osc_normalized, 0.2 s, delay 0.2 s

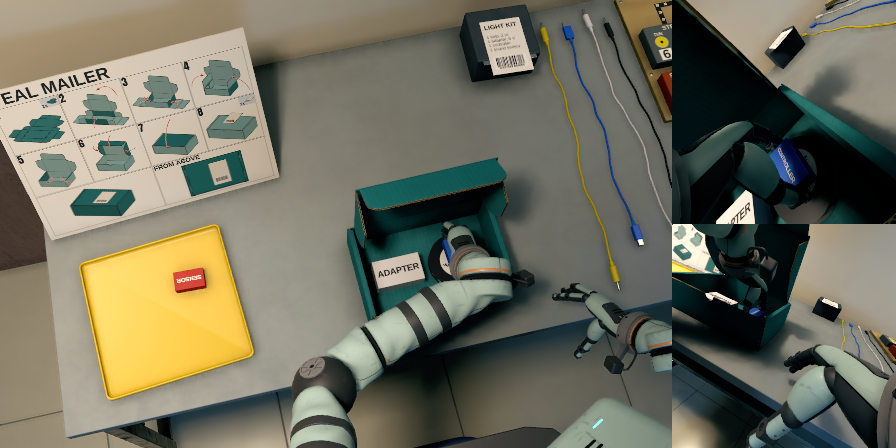R 322 -229 841, 0 43 -90, 100 0 -1, 81, tips 13 -11 103, 18 89 104, 3 90 105. L 483 -84 830, 0 0 -100, -100 -1 0, 56, tips 13 -8 105, 17 -78 107, 3 -75 105. Base. Camera 106 216 2143, 34 -8 -94, -23 -97 0

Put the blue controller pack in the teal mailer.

[0.000, 0.000, 0.000, 0.000, 0.000, 0.000, -1.00, 0.000, 0.000, 0.000, 0.000, 0.000, 0.000, 0.000, 0.000, 0.000, 0.000, 0.000, 0.000, 0.000, 0.000, 0.000, -0.48, 0.001, 0.016, 0.000, 0.000, -0.018, 0.000, -0.001, -0.016, 0.001, 0.000, 0.000, 0.000]
